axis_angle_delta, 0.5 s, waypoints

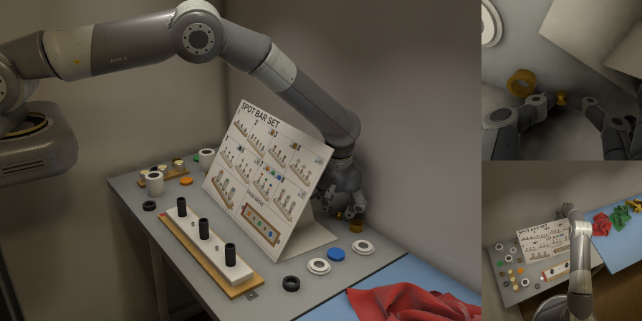R 771 -210 25, 19 11 -98, -50 87 0, 15, tips 0 -21 175, 30 108 170, 0 17 177, -30 108 170. Camera 76 -922 664, 43 78 -45, 87 -49 -2

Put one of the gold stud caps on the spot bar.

position: -0.4 -0.2 1.3; rotation: 0.21 0.58 -0.79 1.9; gripper: 0.0; thumb: 0.0 0.6 -0.2; index: 0.0 -1.0 0.5; middle: 0.0 -0.9 -0.3; ring: 0.0 -1.0 0.5
